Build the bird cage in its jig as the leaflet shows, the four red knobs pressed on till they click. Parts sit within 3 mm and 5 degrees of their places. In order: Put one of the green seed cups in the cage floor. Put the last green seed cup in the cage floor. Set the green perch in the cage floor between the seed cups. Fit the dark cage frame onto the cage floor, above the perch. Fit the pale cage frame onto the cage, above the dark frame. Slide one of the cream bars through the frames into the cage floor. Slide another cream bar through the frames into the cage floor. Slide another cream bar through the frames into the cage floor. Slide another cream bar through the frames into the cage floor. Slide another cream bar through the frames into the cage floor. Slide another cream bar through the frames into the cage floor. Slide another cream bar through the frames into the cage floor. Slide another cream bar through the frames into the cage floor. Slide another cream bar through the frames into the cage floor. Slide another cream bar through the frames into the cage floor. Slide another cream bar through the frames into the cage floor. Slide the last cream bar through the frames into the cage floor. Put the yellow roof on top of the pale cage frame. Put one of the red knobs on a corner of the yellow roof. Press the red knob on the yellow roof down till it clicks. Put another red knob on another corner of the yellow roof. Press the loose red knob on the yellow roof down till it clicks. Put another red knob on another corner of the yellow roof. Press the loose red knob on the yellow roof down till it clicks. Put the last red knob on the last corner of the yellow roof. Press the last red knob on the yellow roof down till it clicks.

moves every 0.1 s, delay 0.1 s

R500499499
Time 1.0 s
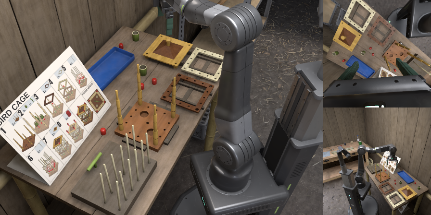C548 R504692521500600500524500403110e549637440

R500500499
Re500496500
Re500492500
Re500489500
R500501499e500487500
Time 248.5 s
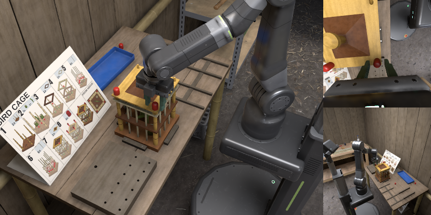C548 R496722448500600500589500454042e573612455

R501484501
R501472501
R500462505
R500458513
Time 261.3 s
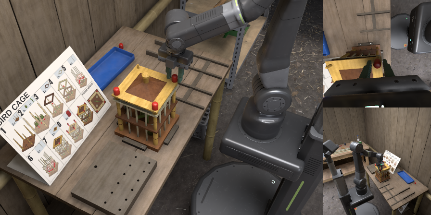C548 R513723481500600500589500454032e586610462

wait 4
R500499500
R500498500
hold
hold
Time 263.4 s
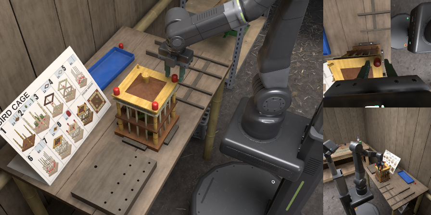C548 R513721481499600500589501454041e587610462

R497480508501500499500
R492490516
R486501525502500498500
R482510534503500498500
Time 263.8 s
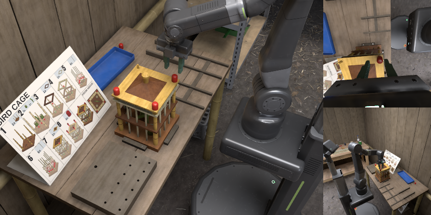C548 R511713485500600501589501454041e589610462

R479515541504500498500
R477516544505500498500
R477517545505500498500
R477517545505500498500
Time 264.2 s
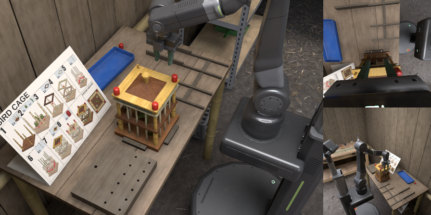C548 R502719502504600506589500454041e572612466

R477517545505500498500
R477516545505499499500
R477516545505500499500
R477516545505500498500
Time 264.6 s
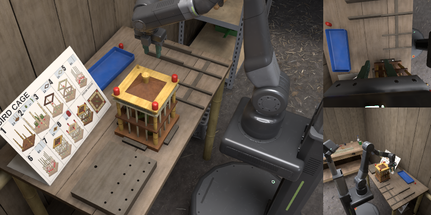C548 R492726522507599513589500454041e555618475

R476517545505500498500
R477516545505500498500
R477516545505500498500
R477516545505500499500
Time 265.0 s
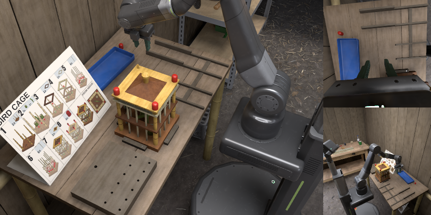C548 R481734542511598519589499454041e539628485

R477516545505499499500
R477515544505499498500
R477516544505500498500
R476516544505500499500
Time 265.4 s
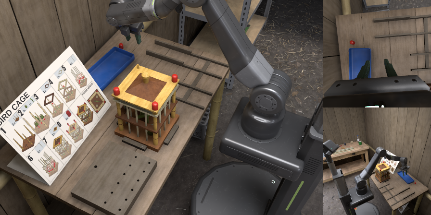C548 R471741562514596525589499455041e527641496

R477516545505500499500
R477516544505500498500
R477516543505500498500
R479516540505500499500
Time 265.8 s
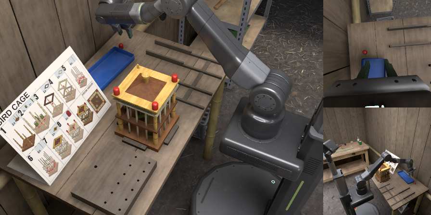C548 R461749581517594531589499454041e516659507

R484519531504499499500
R490524519
R495523509502500500500
R498517503
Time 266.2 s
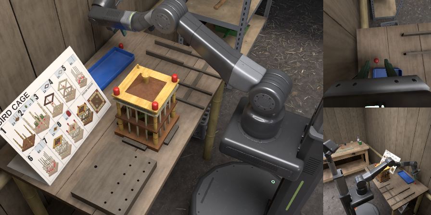C548 R453758595519592535589499455041e509679515

R499510499
hold
hold
R501499499
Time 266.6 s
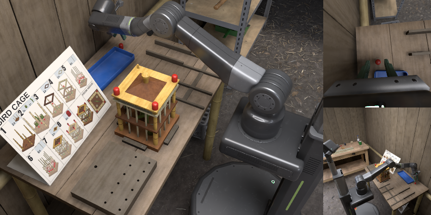C548 R453763596519591537589500454041e507683516

hold
R501501499
R501505499
R501511499
R501518499
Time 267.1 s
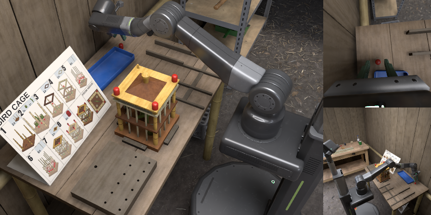C548 R453764596518591537589500454041e507683516

R501522499
R501521499
R501517499
R501512499
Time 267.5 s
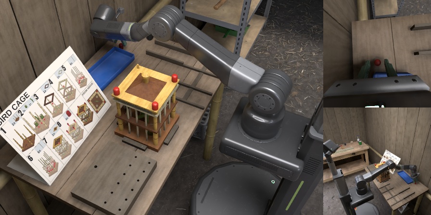C548 R453773596519591537589500454041e506688517

R500506499
R501502499
hold
hold
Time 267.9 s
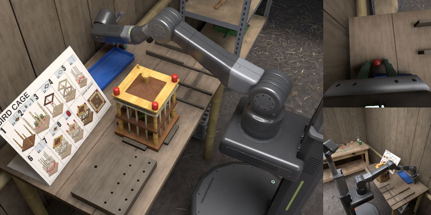C548 R453777596519591537589500454041e506690517

hold
hold
hold
R501498499
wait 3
R501499499500500500460
R501499499500500500460
R501499499500500500460
hold
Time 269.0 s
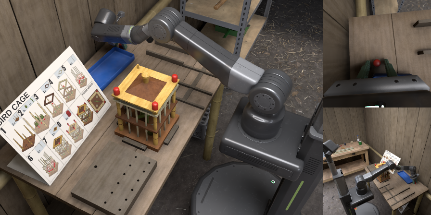C548 R453777596519591537589500454041e506690517

hold
R501499499500500500473
hold
hold
R500496499
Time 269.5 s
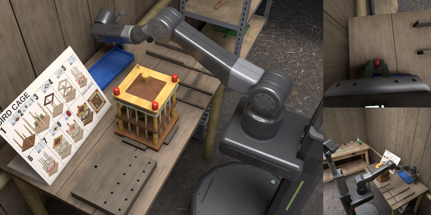C548 R453777596519591536589500454020e506690517

R500491499
R502484496
R504477490
R506472480
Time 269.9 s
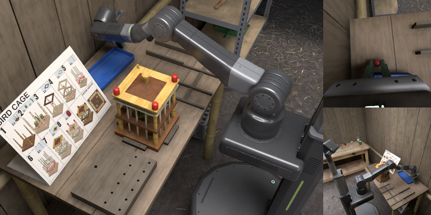C548 R453774595519591536589500454020e506687516

R509472468
R512473459
R513474456
R513474457499500500500
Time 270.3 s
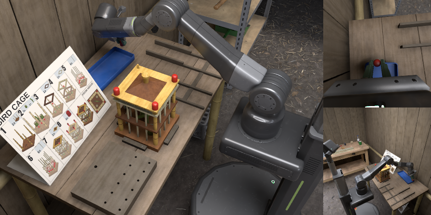C548 R457762583518591537589500455020e510669508

R512474457
R512473456
R513473456
R513474456
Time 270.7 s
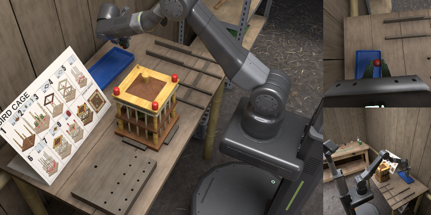C548 R462751564518591536589501455020e517651496

R513474457
R513474457
R513473457
R512473457
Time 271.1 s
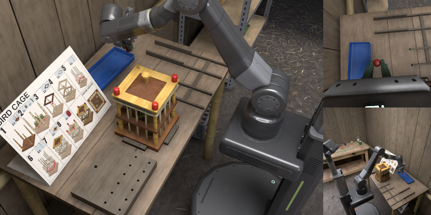C548 R467739545518591536589500455020e525638485

R512474457
R513474456
R513474456
R513474457
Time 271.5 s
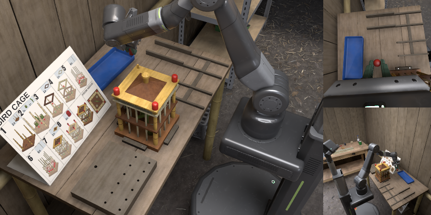C548 R473728526518591536589500455020e536628474

R513474458
R512475461
R510479466
R507484474
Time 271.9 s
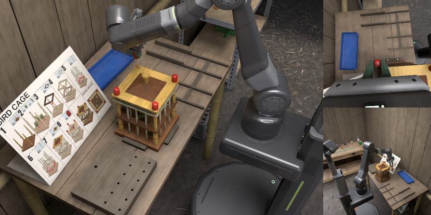C548 R478717507518591537589500455020e546621465

R505490483
R504495491
R502497497
hold
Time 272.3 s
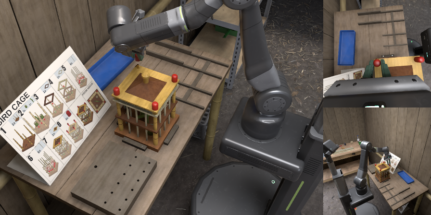C548 R480712499518591536589500455020e551619462

hold
hold
hold
hold
R501500501
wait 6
R501503499
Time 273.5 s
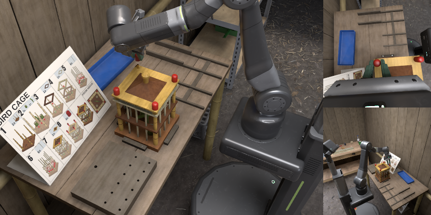C548 R480712499519591536589500455020e551619462

R501507499
R500510499
R500510500
R501509500
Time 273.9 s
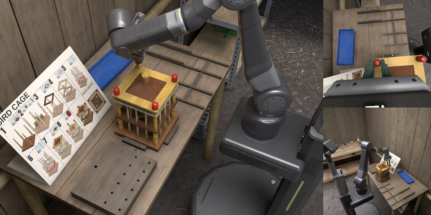C548 R480715499519591536589500455020e550619462

R501508500
R501507500
R502507500
R502507500
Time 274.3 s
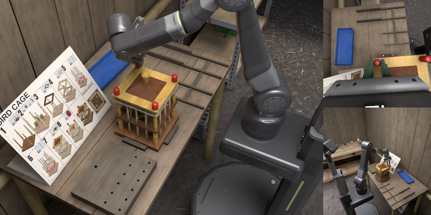C548 R480719499519591536589500455020e548620462

R501507500
hold
hold
R502500500500500500513
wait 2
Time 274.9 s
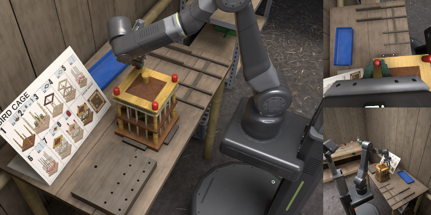C548 R480721499519591536589500455020e547621462

hold
R501500500
hold
hold
R501498500498500501500
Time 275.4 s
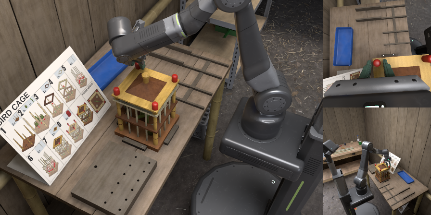C548 R480722499519591536589500455033e546621462

R501497500495500503500
R501495501491500505500
R501493501488500507500
R501492500486500508500
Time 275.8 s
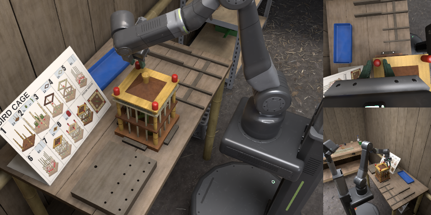C548 R480720499514595527589500455033e549620463

R501491500485500508500
R501491500486500507500
R502492499488500506500
R507495496492500504500
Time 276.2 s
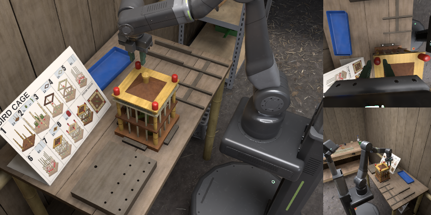C548 R480717499503600506589500455033e556617467

R512498494496500502500
R512503494498500501500
R509508496
R505510498
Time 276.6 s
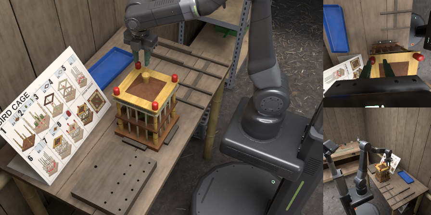C548 R484717497500600500589500455033e560615467

R503511499
R503511499
hold
R503505499
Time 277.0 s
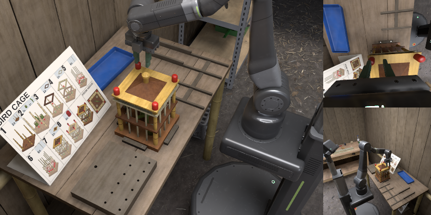C548 R484718497498600501589503455034e561615467

R502499499
R498495501
R492494504
R490501506
